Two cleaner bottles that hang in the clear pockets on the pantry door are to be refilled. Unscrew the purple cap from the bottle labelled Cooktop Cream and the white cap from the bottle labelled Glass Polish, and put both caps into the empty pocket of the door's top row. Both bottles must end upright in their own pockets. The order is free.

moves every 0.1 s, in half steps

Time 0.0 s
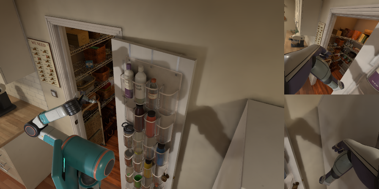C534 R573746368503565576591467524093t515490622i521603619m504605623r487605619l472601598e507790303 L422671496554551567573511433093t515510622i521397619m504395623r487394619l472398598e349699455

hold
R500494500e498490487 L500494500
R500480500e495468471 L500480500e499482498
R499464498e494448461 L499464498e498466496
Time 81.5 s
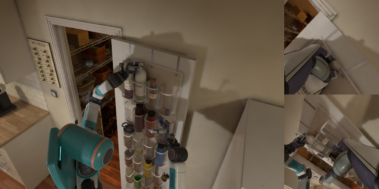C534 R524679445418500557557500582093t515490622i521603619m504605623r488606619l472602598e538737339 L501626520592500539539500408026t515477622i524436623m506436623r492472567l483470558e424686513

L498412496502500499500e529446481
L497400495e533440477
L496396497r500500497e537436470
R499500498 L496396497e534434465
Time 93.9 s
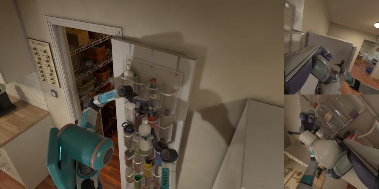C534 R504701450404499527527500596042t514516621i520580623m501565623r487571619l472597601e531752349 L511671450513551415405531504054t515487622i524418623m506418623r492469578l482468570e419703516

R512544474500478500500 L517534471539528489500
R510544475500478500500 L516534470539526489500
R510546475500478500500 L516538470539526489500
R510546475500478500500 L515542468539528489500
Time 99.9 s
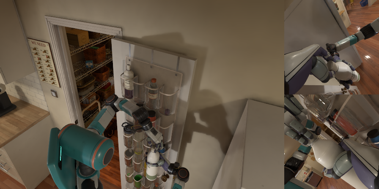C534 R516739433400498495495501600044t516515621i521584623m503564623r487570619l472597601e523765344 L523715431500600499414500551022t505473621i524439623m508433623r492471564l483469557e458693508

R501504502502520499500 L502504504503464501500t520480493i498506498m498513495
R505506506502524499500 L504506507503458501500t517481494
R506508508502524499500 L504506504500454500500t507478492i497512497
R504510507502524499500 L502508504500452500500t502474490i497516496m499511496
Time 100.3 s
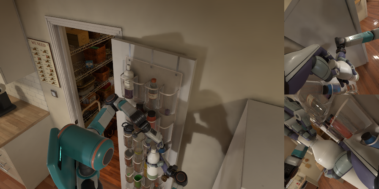C534 R517740434401499511511500599044t514515621i521583623m503565623r487571619l472597601e520768339 L524716432500600500403500523023t522474622i524434623m506437622r492471564l483469557e459690507

R504510507500526500500 L500508504500452500500t500473489i498517495m500511495
R505508506498524501500 L502506504500452500500
R505508506500524500500m502481492r500497500 L504506500500452500500t498480493i498513497m500506497l501500500
R505510506500524500500 L504508503500452500500t499478493m500508497e527470473
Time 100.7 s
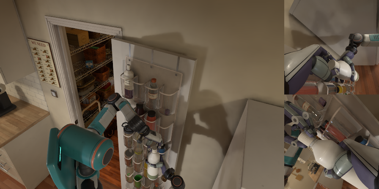C534 R518742437404499529529500596044t514515621i521583623m504565623r487571619l472597601e517772334 L525718433500600500401500486023t520474622i524435623m506437622r493471564l483469557e464686503

R505510506500524500500t502532492 L502508504501452502500t500475491i497515496m500510496
R505508506500524500500 L502506504503450501500t500481494i499512497m500508497
R505508506500524500500 L502508504502450499500t499482494
R505508506500524500500 L504508504500452500500i499511497e523470470
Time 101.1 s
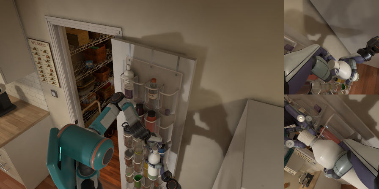C534 R520744439410499544544500590044t515515621i522583624m506565623r487571620l472597601e513775328 L526720434500600500411500454023t519474622i524435623m506436622r493471564l483469556e470680497

R505508506500524500500 L504508504500454500500m500508497e514452466
R505508506500522500500 L502508504500454500500t501480494e508444462
R504506507500520500500e492504479 L499506503500458500500t502479492i498511497m500509496l500500501e506450463
R504506504500518500500 L502506504500464500500t502478492m500510496e505458466
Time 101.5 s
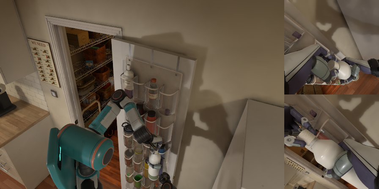C534 R521747441420499560560500580044t515515621i522583624m506565623r487571620l472597601e510777324 L527722435500600500435500424023t516474622i524435623m506436622r493471564l483469556e473670489

R504504504500514500500t502532493 L504504503500472500500t502478492i498512497e503462470
R502504504500512500500 L501504502500478500500t502476491m500511495e500468473
L498502501500488500500i498513497
L497498499500496500500
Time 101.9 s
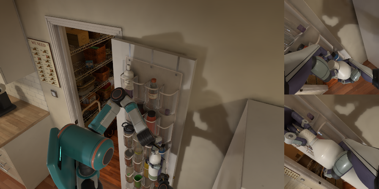C534 R522748442426499567567500574044t515515622i522583624m506565623r487571620l472597601e509777322 L527723436500600500449500414023t516474622i524435623m506436622r493471564l483469557e473663484

hold
L498498501
Lt502478492i497512497m499511496
R500500500 L499500498
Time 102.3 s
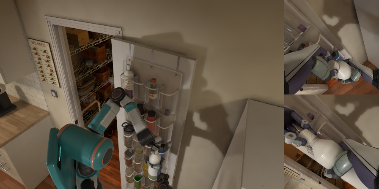C534 R522748442426499567567500574044t516515622i522583624m506565623r487571620l472597601e509777322 L527723436500600500449500414023t516474622i524435623m506435622r493471564l483469557e472663484

R504500500 L504500498
R505500497 L505500497t503479493i498511497
L501500497m500510496
Rt502533492m499482492r500497499 Lt503480493i499511497
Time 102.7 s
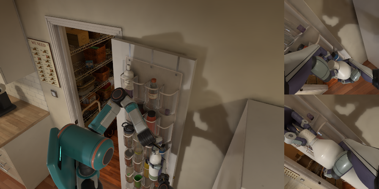C534 R523748442426499567567500574044t516515622i522583624m506565623r487571620l472597601e509777322 L528723436500600500449500414023t516474622i523435623m506435622r493471564l483469557e473663484

L496500500t502480493
hold
Lt501489497i499506499m500505498
Lt500500501i499500500m499500500r500500499
R498498501 L499498498t500501500i499499500m500499500r500500499
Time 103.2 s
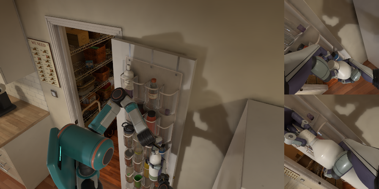C534 R523748442426499567567500574044t515515621i521583623m504565623r487571619l472597601e509777322 L527723436500600500449500414026t516475622i524434623m506434623r493471564l483469557e473663484

Lr499500500
Lt500501500i500499500m500499500r499500500
Lt500501500r500500499
Lt500505500i500495500m500495500r500500501l500500501
Lt500507500i500490500m501490500r500500505l500500502
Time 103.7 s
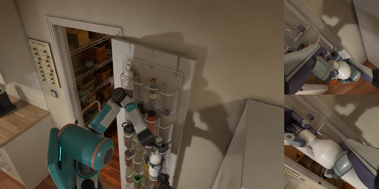C534 R523748442426499567567500574044t515515621i521583623m504565623r487571619l472597601e509777322 L527723436500600500449500414030t515477622i524431623m506431623r492471564l483469557e473663484

Lt500509500i500488500m501486500r499499510l500500509
Lt500510500i500489500m500488500l500500506
Lt500511500i500490500m500490500r499498508l500499509
Lt500511500i500490500m500491500r500499503
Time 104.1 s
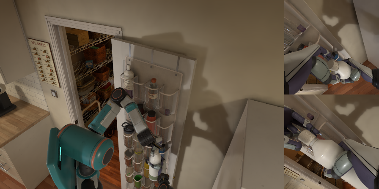C534 R523748442426499567567500574044t515515621i521583623m504565623r487571619l472597601e509777322 L527723435500600500449500414060t515490622i524415623m506415623r491470576l482469566e473663484

Lt500507500r500499503l500498506
Ll500499502
Ll500499502
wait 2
Ll500500501
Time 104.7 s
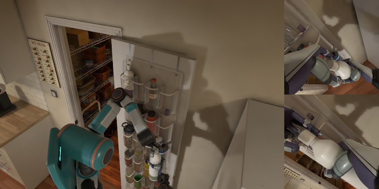C534 R523748442426499567567500574044t515515621i521583623m504565623r487571619l472597601e509777322 L527723435500600500449500414070t515495622i524410623m506410623r491469578l482468570e473663484

R499498498500498500500 L497498499500506500500
R496496497500492500500 L497494499500516500500
R494494496500488500500 L496484497500526500500
R494492496500484500500 L496476496500534500500
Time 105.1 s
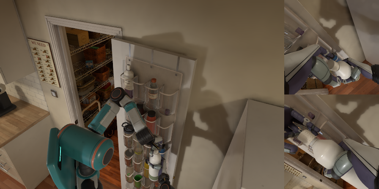C534 R522747441422499563563500578044t515515621i521583623m504565623r487571619l472597601e510777323 L527721435500600500440500420070t515496622i524410623m506410623r491469578l482468570e471664486

R493490495500480500500 L496468496500538500500
R490488494500478500500 L493462495500540500500e465500524
R492490493500480500500 L493464495500542500500e465502524
R496492496500480500500 L496468497500540500500
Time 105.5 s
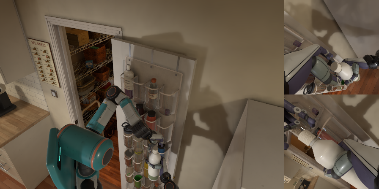C534 R520745439414499550550500586044t515515621i521583623m504564623r487571619l472597601e512775326 L526714434500600500418500443070t515496622i524410623m506410623r491469578l482468570e464664491

R496492497500482500500 L499476498500536500500
R496494496500486500500 L499484498500528500500
R496496496499492498500 L496492497499518498500
hold
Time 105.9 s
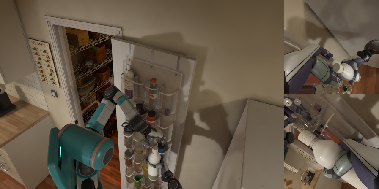C534 R520744438409498541541500591044t515515621i521583623m504564623r487571619l472597601e514774330 L526710434500600501408500460070t515496622i524410623m506410623r491469578l482468570e460667496

R499498498
hold
hold
hold
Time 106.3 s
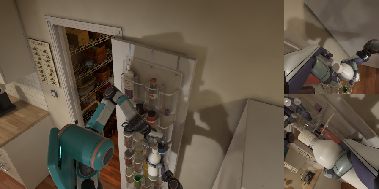C534 R520744438409499541541500591044t515515621i521583623m504564623r487571619l472597601e515774330 L526710434501600500408501462070t515496622i524410623m506410623r491469578l482468570e460667496

hold
R496498500 L496498500
R496498500
hold
R497500499
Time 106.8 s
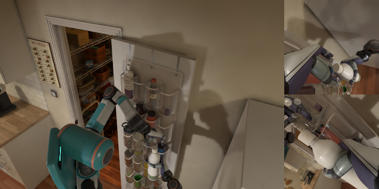C534 R519744438409499541541500591044t515515621i521583623m504564623r487571619l472597601e515774329 L526710434501600500408501462070t515496622i524410623m506410623r491469578l482468570e460667496

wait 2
Lt500501500i499498500m500503500
Lt500505500i497494498m499516496
Lt500510500i494489497m499539484
Lt500512500i494489497m500546470
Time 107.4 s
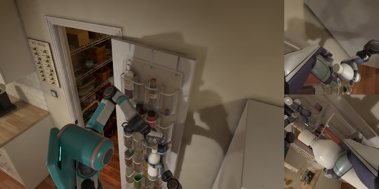C534 R519744438409499541541500591044t515515621i521583623m504564623r487571619l472597601e514774329 L526710434501600500408501462069t515500622i521404621m506429619r491469578l482468570e460667496

Lt500510499i495492497m500534470
Lm500515481
Lt500502500m501505492
Lm501502496
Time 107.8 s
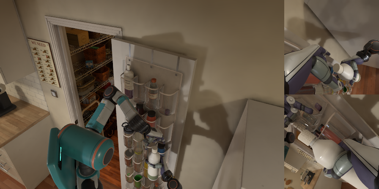C534 R519744438409499541541500591044t515515621i521583623m504564623r487571619l472597601e514774329 L525710434500600500408500462065t515510622i516397619m506462590r491469578l482468570e460667496

R497498499500498500500 L497498499t500497500i500501500
R501496497500494500500 L502498499501510502500t500493500i500504501
R500494496500490500500 L501496497501522502500t500490500i500507502
R496492496500484500500 L496494497500534500500t500489500i500509503
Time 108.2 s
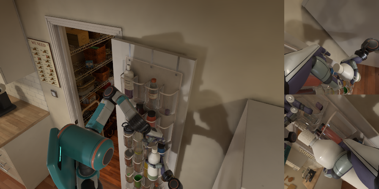C534 R519744438407499537537500593044t515515621i521583623m504564623r487571619l472597601e515773331 L526710433500600501405500469056t515503622i516400620m506463587r491469578l482468570e459668497

R493490495500480500500i498483499m501483493r501497500 L491490496499542498500t500489500
R491490496500478500500 L492492497498544501500t500489500i500506501e476522523
R493490495500476500500 L492498497498546501500t499490500i499506501
R494490492500476500500 L494502496500546500500t499492500i499508501
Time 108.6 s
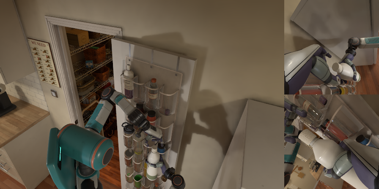C534 R517742436402498521521500598042t516515621i520580623m504565623r488571620l472597601e518770336 L524708433500600500400500503039t515490622i516409622m507463587r491469578l482468570e454674502

R494490492500478500500m501481492 L496506496500544500500t500494500i500508501
R494490492500478500500 L495508494500544500500i500509501
R494490492499478498500 L493508495500546500500t501500500i500505500
R495490494499478498500 L494506496500546500500t501499500i501513500m500501498r500500498l500500499
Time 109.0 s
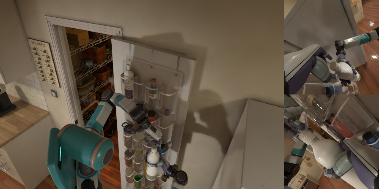C534 R516740433400499504504500600042t516515621i520580623m504565623r488571620l472597601e521767341 L523710432500600500407500537028t515485622i515419623m507463587r491469578l482468570e453681506

R495490494502478499500 L494506496500544500500t500506500i500499500m499500500r500499500l500500501
R495492494500482500500 L496502497498536501500t500502500i499500500r500499500e498512505
R496494496500488500500 L496498497500526500500t499498500i499497500m500500501r500500501
R498496496500492500500 L496496497500516500500t500495500
